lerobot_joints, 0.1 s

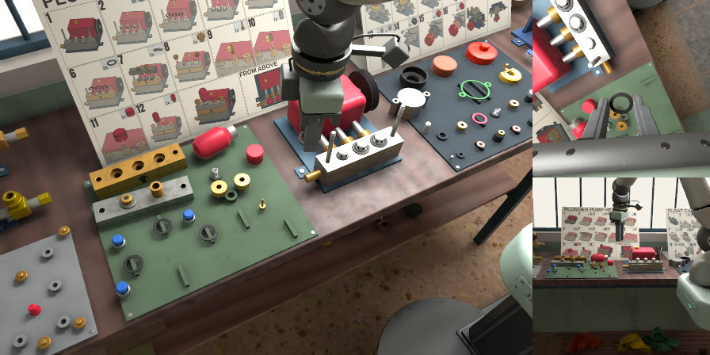R joints 16 21 -39 112 17 52 -40, 338 -338 163, 0 0 -100, 41 91 0, 30. Torso joints 531. Camera 587 5 621, -28 -53 -80, -89 45 1
{"j1.pos": 16.5, "j2.pos": 21.2, "j3.pos": -38.6, "j4.pos": 112.5, "j5.pos": 16.9, "j6.pos": 51.8, "j7.pos": -39.6, "grip.pos": 27, "t1.pos": 531.0}

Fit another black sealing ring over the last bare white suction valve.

{"j1.pos": 19.6, "j2.pos": 16.0, "j3.pos": -39.4, "j4.pos": 114.9, "j5.pos": 12.9, "j6.pos": 53.2, "j7.pos": -48.6, "grip.pos": 25, "t1.pos": 531.0}
